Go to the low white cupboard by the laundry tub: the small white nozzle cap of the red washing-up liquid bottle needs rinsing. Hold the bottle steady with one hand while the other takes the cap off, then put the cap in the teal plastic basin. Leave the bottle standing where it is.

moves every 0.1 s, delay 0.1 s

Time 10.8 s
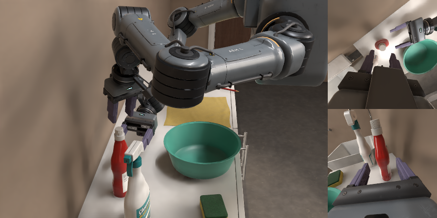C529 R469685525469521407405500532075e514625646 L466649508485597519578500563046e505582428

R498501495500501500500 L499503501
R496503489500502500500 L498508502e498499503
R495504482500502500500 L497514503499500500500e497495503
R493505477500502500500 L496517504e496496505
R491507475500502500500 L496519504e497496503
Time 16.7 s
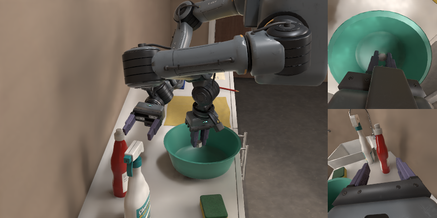C529 R474682536465521408406500535075e520622657 L525704552494598516594501534023e485605489

L499520500e503511500
L500513500
L500507500
L500504500
L500502500
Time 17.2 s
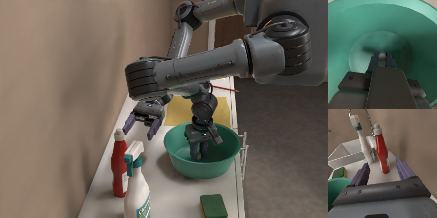C529 R474682536465521408407500535075e520622657 L524714552494598517594500533023e486612489

hold
hold
L500501500500500500527
hold
hold
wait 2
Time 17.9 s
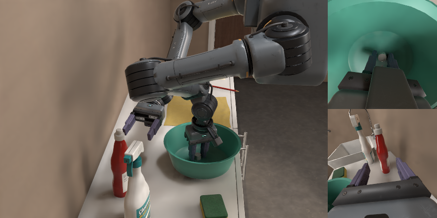C529 R474682536465521408407500535075e520622657 L524715552494598517594501533040e486612489

hold
L500497500
L500494500
L500486499
L501477499
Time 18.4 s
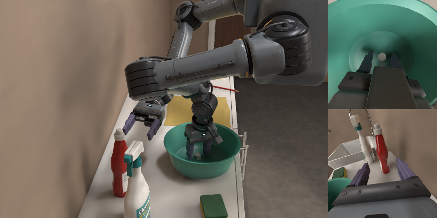C529 R474682536465521408407500535075e520622657 L524713552494598517594500533050e486612489

L501468498e495476502
L501462496
L501458495
L502457495
L502458495
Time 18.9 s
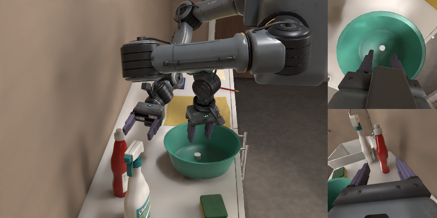C529 R474682536465520408407500535075e520622657 L525693550493598517594500533050e484599488

L502460496
L502467496e501470500
L501477497e501476498
L501487499e501489499
L500495500
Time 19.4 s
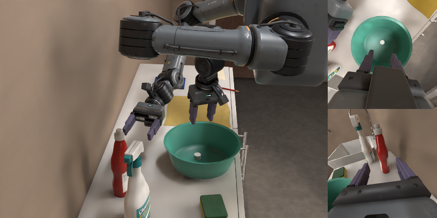C529 R474682536465520408407500535075e520622657 L526675548493598517594501534050e483583486

hold
hold
hold
hold
hold
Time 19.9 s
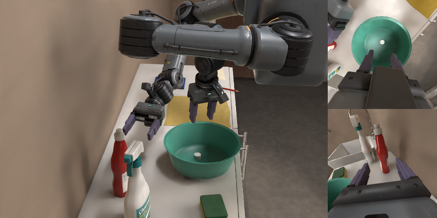C529 R474682536465521408407500535075e520622657 L526674548494598517594500533050e483583486

hold
hold
hold
hold
hold
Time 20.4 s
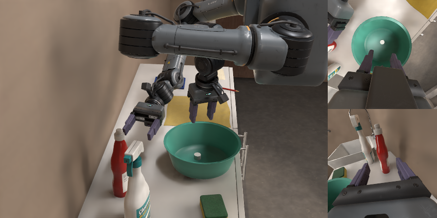C529 R474682536465521408407500535075e520622657 L526674548494598517594500533050e483583486

done
